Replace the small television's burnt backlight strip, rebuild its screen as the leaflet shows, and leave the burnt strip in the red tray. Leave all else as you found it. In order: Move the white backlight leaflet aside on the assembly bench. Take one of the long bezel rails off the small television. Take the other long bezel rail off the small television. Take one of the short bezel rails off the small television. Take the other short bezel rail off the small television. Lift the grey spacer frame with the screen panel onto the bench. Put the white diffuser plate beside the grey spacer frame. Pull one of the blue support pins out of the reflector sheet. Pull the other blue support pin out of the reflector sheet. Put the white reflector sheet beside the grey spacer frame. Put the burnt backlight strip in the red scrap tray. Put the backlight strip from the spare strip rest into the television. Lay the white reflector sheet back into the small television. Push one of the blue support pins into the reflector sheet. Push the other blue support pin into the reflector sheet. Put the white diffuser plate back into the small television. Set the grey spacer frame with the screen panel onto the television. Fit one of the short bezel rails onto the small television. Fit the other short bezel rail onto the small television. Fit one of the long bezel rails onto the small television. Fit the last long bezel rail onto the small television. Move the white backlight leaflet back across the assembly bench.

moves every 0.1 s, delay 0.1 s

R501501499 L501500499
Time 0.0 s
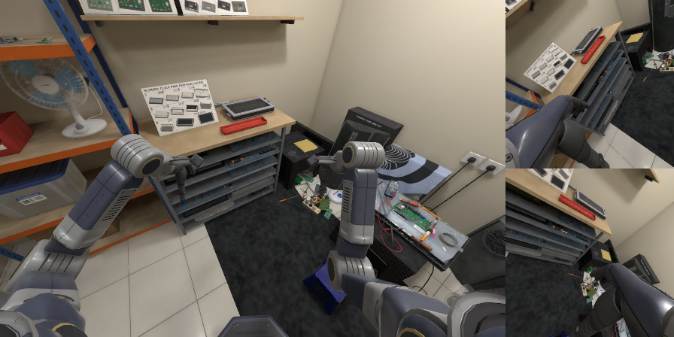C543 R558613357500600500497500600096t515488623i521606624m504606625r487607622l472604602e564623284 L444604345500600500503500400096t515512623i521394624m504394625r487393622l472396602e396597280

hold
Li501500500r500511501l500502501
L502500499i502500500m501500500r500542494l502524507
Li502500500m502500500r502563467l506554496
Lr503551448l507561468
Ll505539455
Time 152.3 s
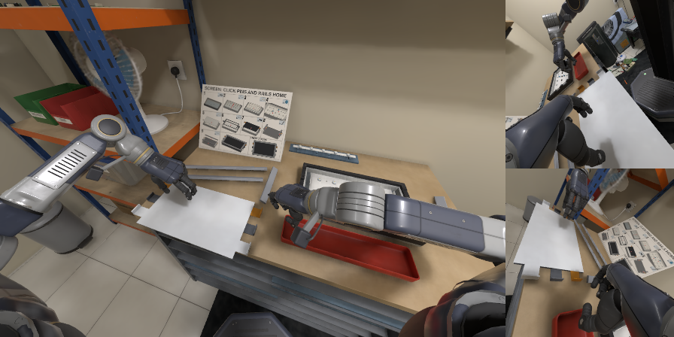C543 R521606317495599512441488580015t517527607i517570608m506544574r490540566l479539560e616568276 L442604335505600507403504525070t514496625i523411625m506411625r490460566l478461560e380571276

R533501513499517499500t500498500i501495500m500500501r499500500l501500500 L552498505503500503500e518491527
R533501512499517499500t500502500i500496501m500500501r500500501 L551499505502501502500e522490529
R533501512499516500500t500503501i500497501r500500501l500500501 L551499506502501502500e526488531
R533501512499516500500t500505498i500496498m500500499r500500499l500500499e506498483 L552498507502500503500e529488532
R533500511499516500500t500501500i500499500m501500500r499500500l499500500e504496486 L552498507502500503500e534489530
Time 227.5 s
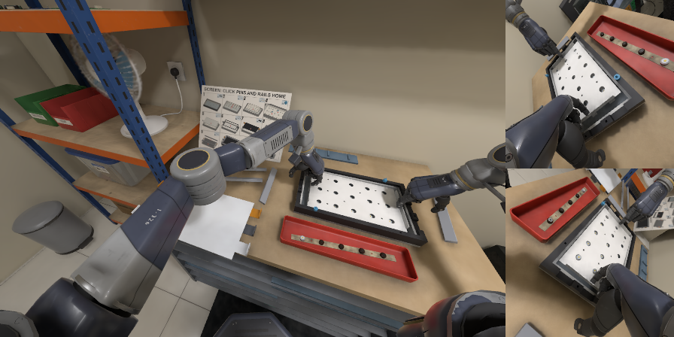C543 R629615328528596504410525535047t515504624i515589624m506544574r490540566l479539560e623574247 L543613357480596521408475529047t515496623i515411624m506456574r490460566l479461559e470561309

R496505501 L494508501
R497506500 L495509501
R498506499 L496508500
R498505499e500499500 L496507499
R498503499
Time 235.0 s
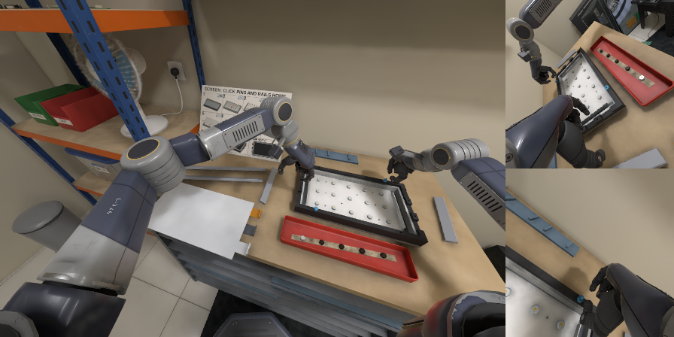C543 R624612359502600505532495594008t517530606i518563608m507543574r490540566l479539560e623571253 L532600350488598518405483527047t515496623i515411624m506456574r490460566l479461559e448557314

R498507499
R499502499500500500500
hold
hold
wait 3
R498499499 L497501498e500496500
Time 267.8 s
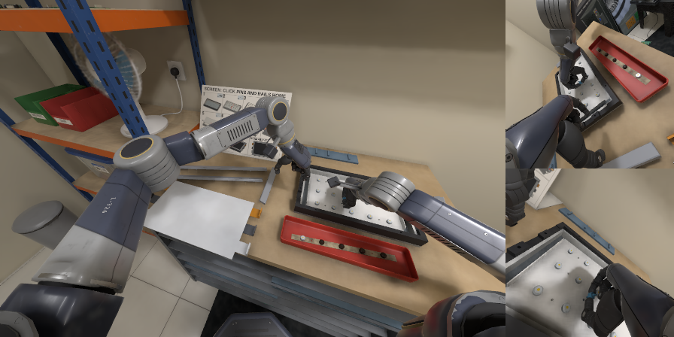C543 R577619339502600505533495594001t517535605i518558608m506544566r490541558l479541553e622574253 L528600351488598518405483527047t515496623i515411624m506456574r490460566l479461559e444556314

R471489489498500494500e494486533 L487501503
R462496486497500493500m500501500e488488545 L488501503
R458499484497500492500e481491553 L491501502
R458500483497500491500e475491557 L494500500
R464502485497500492500e473491551 L497500499
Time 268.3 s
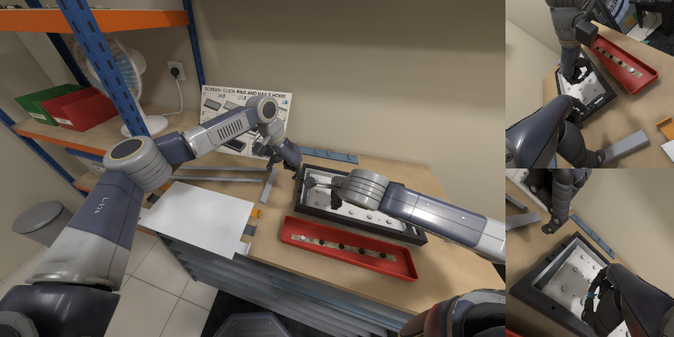C543 R562614333513599502532494595002t517535605i518558608m506544566r490541558l479541553e618568272 L523600353488598518405483527047t515496623i515411624m506456574r490460566l479461559e440557314

R472504489498500494500e476491539
R484505493e484489522
R493505496499500499500e492489510
R498504498e497493504
hold
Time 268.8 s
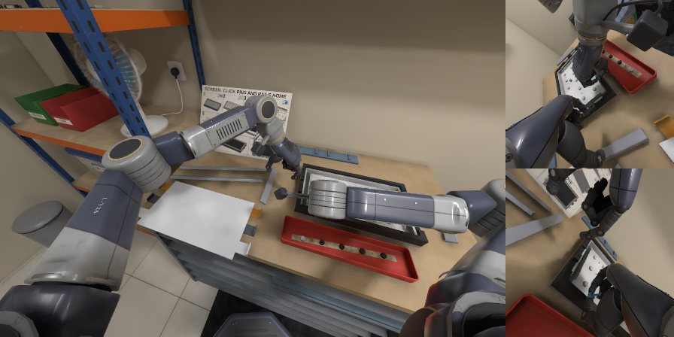C543 R550616328522598499531494595002t517535605i518558608m506544566r490541558l479541553e608563289 L522600353488598518405483527047t515496623i515411624m506456574r490460566l479461559e440557314

hold
hold
R499500499
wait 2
R499501499
R500502499
R500503499
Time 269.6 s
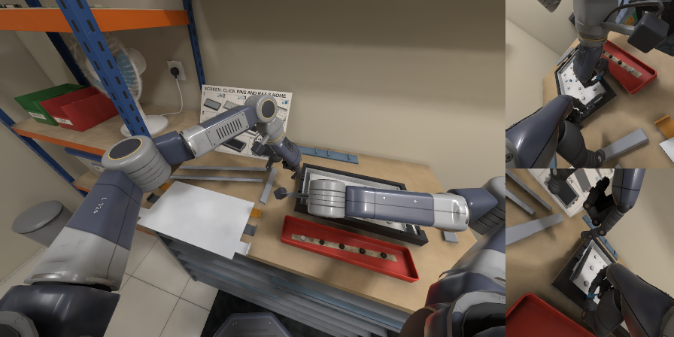C543 R550616328521598498531495595002t517535605i518558608m506544566r490541558l479541553e608562290 L522600353488598518405483527047t515496623i515411624m506456574r490460566l479461559e440557314

R500504499
R499504499
R499503498
R498502498
R498502499
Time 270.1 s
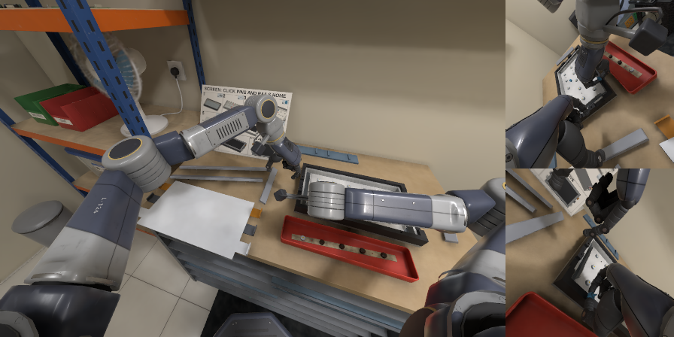C543 R550617328521598498531495595002t517535605i518558608m506544566r490541558l479541553e608563289 L522600353488598518405483527047t515496623i515411624m506456574r490460566l479461559e440557314

hold
hold
hold
hold
hold
Rt500501500i500499500
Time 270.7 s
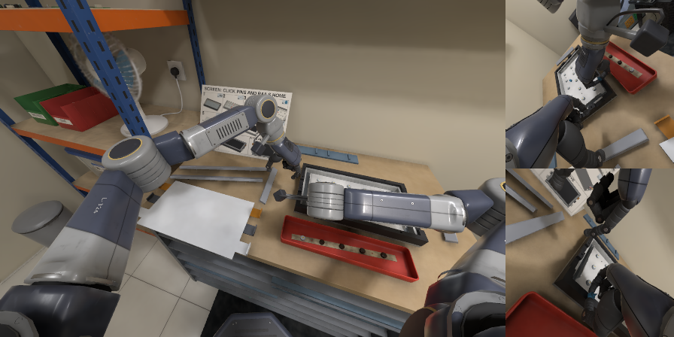C543 R550618328521598498531495595002t517535605i518558608m506544566r490541558l479541553e607563290 L522600353488598518405483527047t515496623i515411624m506456574r490460566l479461559e440557314

Rt501500500i500499500
Rt500498500i500501500
Rt500497500i500503499
Rt500496501
Rt500498500
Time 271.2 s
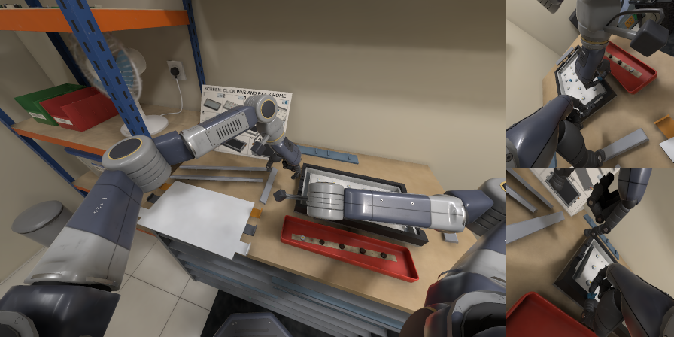C543 R550618328521598498531495595005t517532605i518561608m506544566r490541558l479541553e607563290 L522600353488598518405483527047t515496623i515411624m506456574r490460566l479461559e440557314

Rt500499500i499502500m500499504r500500502l500499502
Rm500499505r500500504l500499504
Rt500500501i500501500m500500506l500499503
Rm500500504r499500503
R499499499l500500502
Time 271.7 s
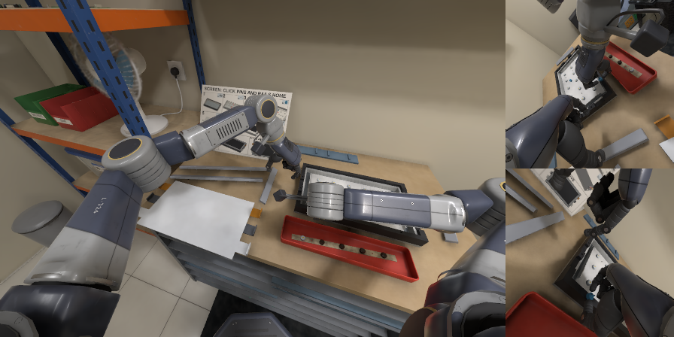C543 R550618328521598498531495595008t517531606i518563608m506544572r490541562l479540556e607563290 L522600353488598518405483527047t515496623i515411624m506456574r490460566l479461559e440557314

R499497499m500500502r500500502
R499495499r500500502
R499493498501500501500l500500502
R500493498502500505500r500499501
R500495499504500511500r500499501
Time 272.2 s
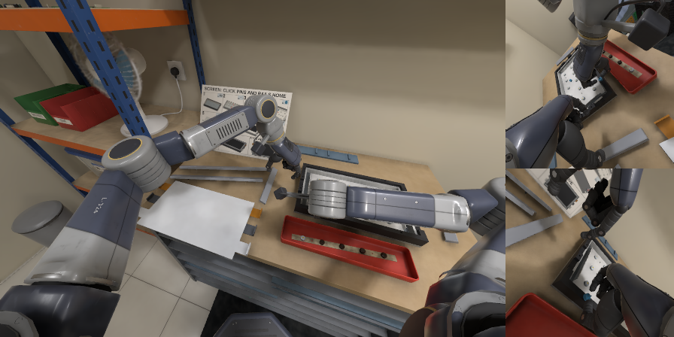C543 R550615328520598499531494595008t517531606i518563608m506544574r490541565l478539559e608562289 L522600353488598518405483527047t515496623i515411624m506456574r490460566l479461559e440557314

R501497499504500513500
R501498498504500511500
R500499498503500507500
Re503499494
hold
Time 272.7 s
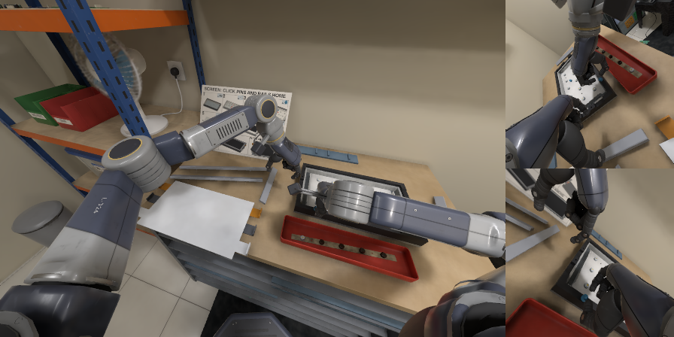C543 R549614328502600505533494594008t517531606i518563608m506544574r490540566l478539560e615567278 L522600353488598518405483527047t515496623i515411624m506456574r490460566l479461559e439557314

hold
R499501499
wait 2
R499502499
R499505500
R499508500
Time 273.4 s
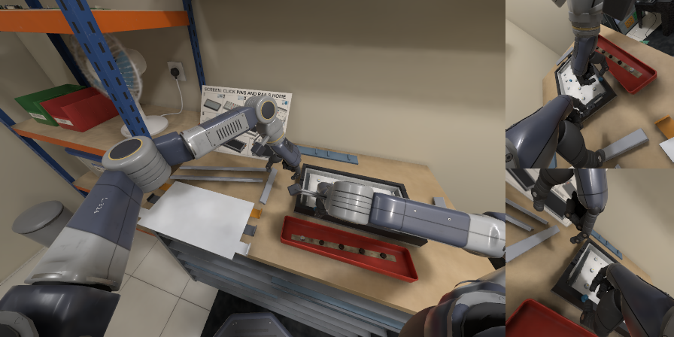C543 R549614328502600505532494594008t517531606i518563608m506544574r490540566l478539560e615567278 L522601353488598518405483527047t515496623i515411624m506456574r490460566l479461559e439557314

R499509499499499501500
R499507499
R499505499500500500500
hold
hold
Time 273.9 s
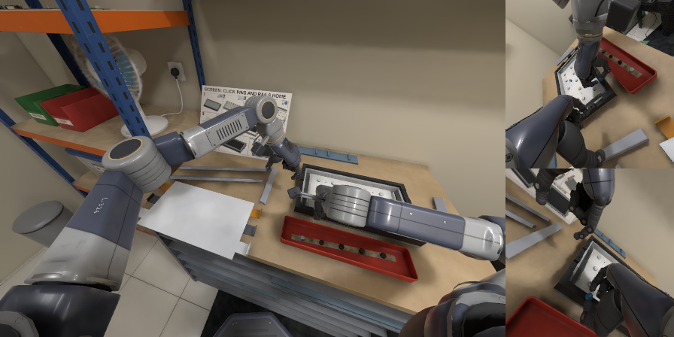C543 R549618328501600504532495595008t517531606i518563608m506544574r490540566l478539560e615569277 L522601353488598518405483527047t515496623i515411624m506456574r490460566l479461559e439557314

hold
Rt500505500i500495500
hold
hold
Rt500498500i500498500
Rt500499499i500498499m500500499
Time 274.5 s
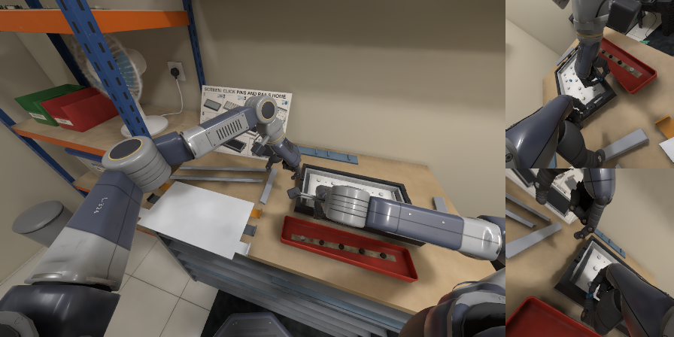C543 R549618328501600505532495595002t517534607i518560608m506544574r490540566l478539560e615569277 L522601353488598518405483527047t515496623i515411624m506456574r490460566l479461559e439557314

Rt501501498i501497498m500500497r500500497l501500498
hold
Rt501503499i501497499m500500497r500500497l501500497
Rm500500497r500500497
Rt500503499m500500497l500500498
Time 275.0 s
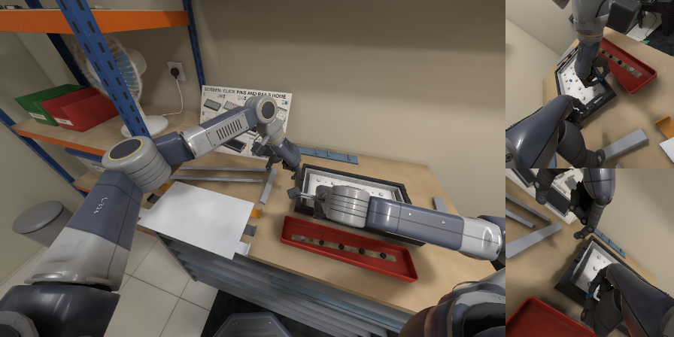C543 R549618328501600505532495595002t518534606i519558607m506544571r490540563l479540557e615569277 L522601353488598518405483527047t515496623i515411624m506456574r490460566l479461559e439557314

Ri500497499m500500497r500500497l500500498
Rm500500497r500501498l500501498
hold
hold
R500499499m500501499r500501499l500501499
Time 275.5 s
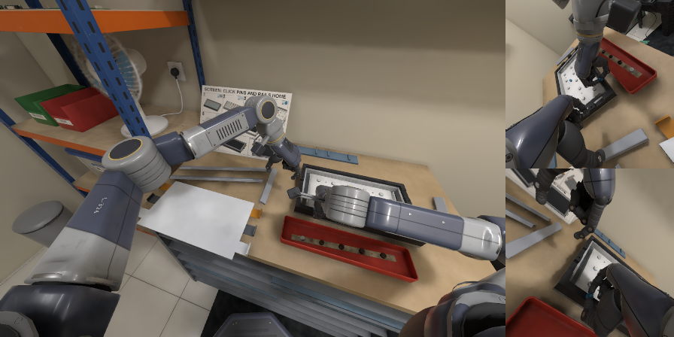C543 R549618328501600505532495595002t518534606i519558607m507544566r490541559l478540554e615569277 L522601353488598518405483527047t515496623i515411624m506456574r490460566l479461559e439557314

R500497499
R499494499
R499493499
R499491499
R502491500
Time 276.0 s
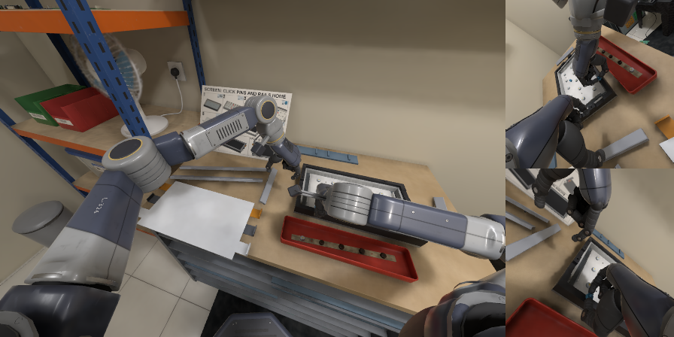C543 R549616328501600505532495595002t518534606i519558607m507545565r490542559l478541553e615568277 L522601353488598518405483527047t515496623i515411624m506456574r490460566l479461559e439557314

R508493502
R518496506e510494481
R528500510e512496472
R536503513e512501466
R539504514e511503465
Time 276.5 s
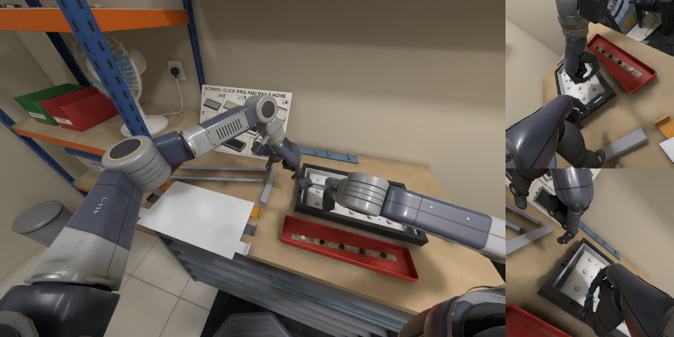C543 R557612331502600504532495595002t518534606i519558607m507545565r490542559l478541553e619565269 L522600353488598518405483527047t515496623i515411624m506456574r490460566l479461559e440557314

R537507514e507503472
R532510512e504504479 L498501499
R524513509e503506484
R514517505e501508491
R506516502
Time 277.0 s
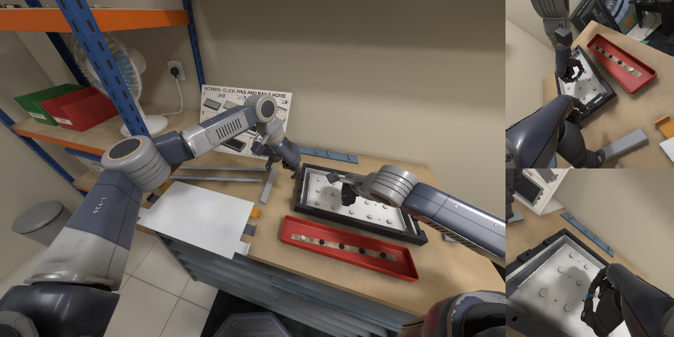C543 R576616338501600504532496595002t518534606i519558607m507545565r490542559l478541553e623568255 L522600353488598518405483527047t515496623i515411624m506456574r490460566l479461559e439557314

R501511500
R499506499
hold
hold
hold
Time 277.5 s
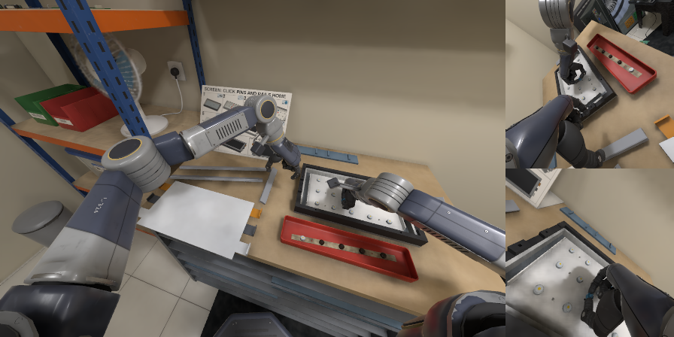C543 R577622339501600505532495595002t518534606i519558607m507545565r490542559l478541553e623571254 L522600353488598518405483527047t515496623i515411624m506456574r490460566l479461559e439557314

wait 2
R499502498502500500500
R499503498504500499500
R499503498505500499500
R499503498504500499500
R499504498
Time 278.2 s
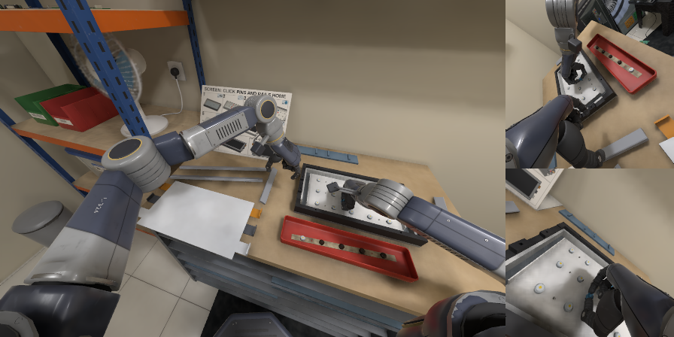C543 R577623339502599510532490594002t518534606i519558607m507545565r490542559l478541553e623573251 L522600353488598518405483527047t515496623i515411624m506456574r490460566l479461559e439557314

hold
R499503499
hold
hold
hold
hold
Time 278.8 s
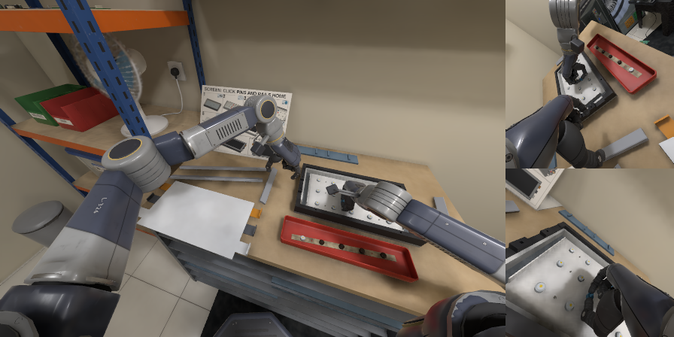C543 R577623339503599511532489594002t518534606i519558607m507545565r490542559l478541553e623575251 L522600353488598518405483527047t515496623i515411624m506456574r490460566l479461559e439557314

R500503499t501506498i501494498
R500504499t501510495i502490495
R500506498t501512494i502489494m500500499r500501499l500500499
R499507498t501511495m500500498r500501498l500500498
R499507498t501510497i502488494
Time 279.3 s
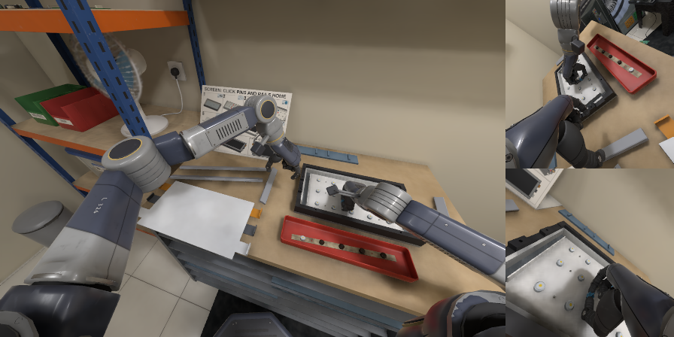C543 R578624339503599511532489594000t518536604i518558607m507545565r490542558l478541553e623575250 L522600353488598518405483527047t515496623i515411624m506456574r490460566l479461559e439557314

R499507498
Rt501509497r499501499
hold
hold
hold
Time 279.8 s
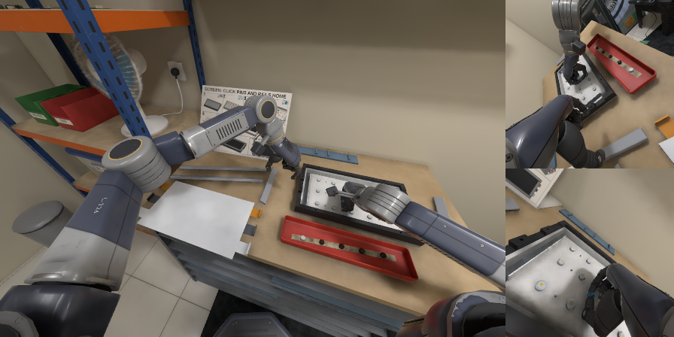C543 R578625339503599511532488594000t517536604i519558607m507545563r490543556l478541551e623576250 L522600353488598518405483527047t515496623i515411624m506456574r490460566l479461559e440557314

hold
R500507498t502510497i503487494
hold
R499508498i503487493
R499508498
hold
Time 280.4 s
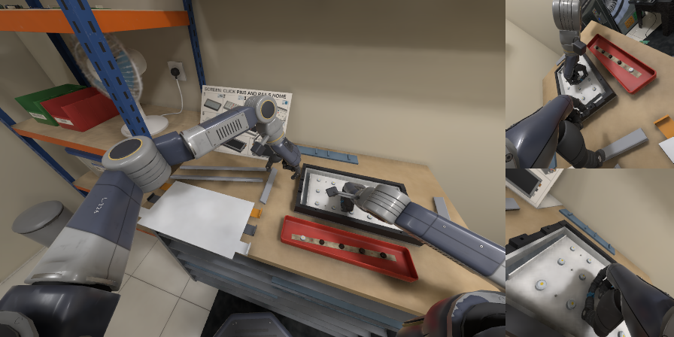C543 R578625339503599511532488594000t517537604i518558607m507545563r490543556l478541551e623576250 L522600353488598518405483527047t515496623i515411624m506456574r490460566l479461559e440557314

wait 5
R500508498
R500509498
R500510498
R500511498t502511496i503487494
hold
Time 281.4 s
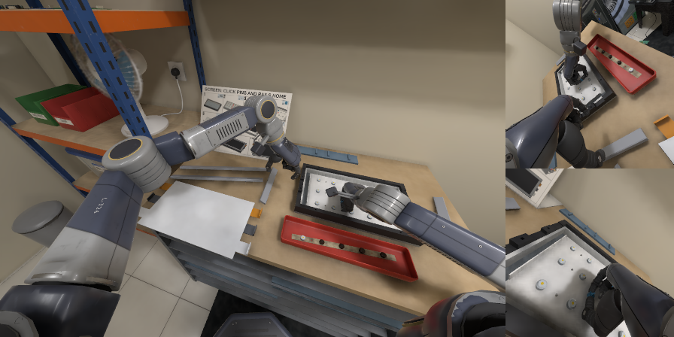C543 R578625339503599511532488594000t517537603i518558607m507545563r490543556l478541551e623576251 L522600353488598518405483527047t515496623i515411624m506456574r490460566l479461559e440557315

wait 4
R500510498
R500508498
R500506498e500499501
R499504498e500498502
R499503499e501498501
R499502499t501508497i502490495
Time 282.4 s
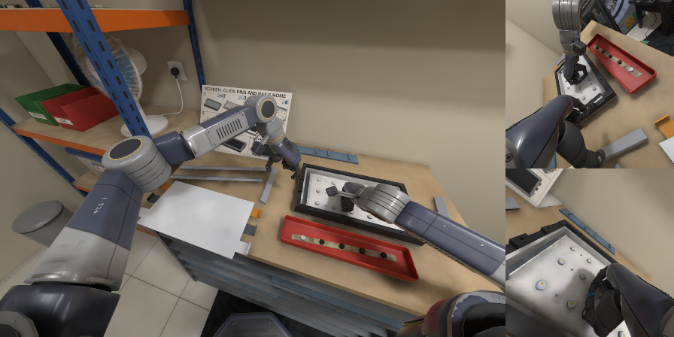C543 R578625339503599511532489594000t517537604i519558607m507545563r490543556l478541551e623575251 L522600353488598518405483527047t515496623i515411624m506456574r490460566l479461559e440557314

Rt501503499i501496499
Rt500499500i500501500
Rt500498501i499502500
Rt500498501
Rt500498501
Rt500498500
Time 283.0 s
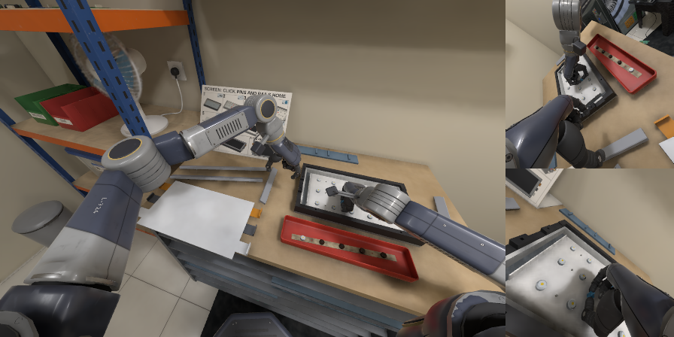C543 R577625339503599511532489594002t517535604i518560607m507545563r490543556l478541551e623575251 L522600353488598518405483527047t515496623i515411624m506456574r490460566l479461559e439557314

R499501499
R499499498
R499496498
R499493499501500500500t500499500i500500499
R499493499t500501500
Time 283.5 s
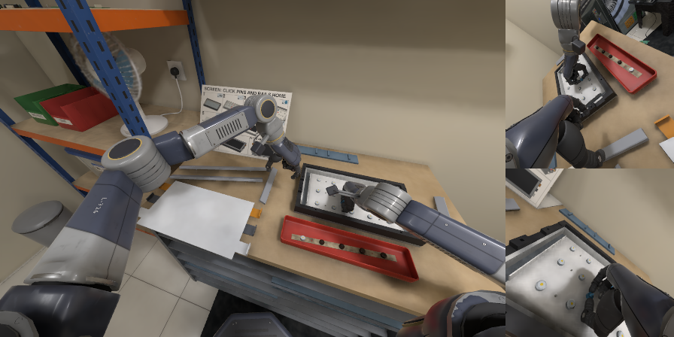C543 R577624339503599511532489594004t517534604i518560607m507545563r490543556l478541551e623575251 L522600353488598518405483527047t515496623i515411624m506456574r490460566l479461559e439557314

R500496499t500500501i500501500m500499502r500499502l500500501
R500498499m500499506r500498503
Rt500498502r501497504l501498505
Ri500501501m500500506r500499506l501499503
R499501499m500500505r500500504l501497504
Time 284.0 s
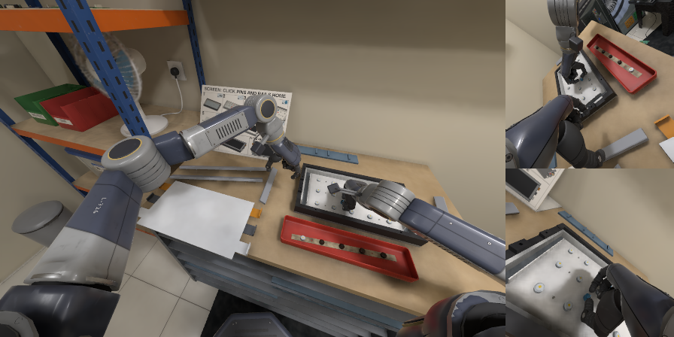C543 R577622339502599511532489594004t517533605i518561607m507543569r490541560l478540554e623574250 L522600353488598518405483527047t515496623i515411624m506456574r490460566l479461559e439557314

Rm500500504r500500504l501498503
Rl501499503
Rm500500501r500500502
Rr500500502
Rr500500501l500501501
R500500500m500500501
R500500501t500504500i500496500
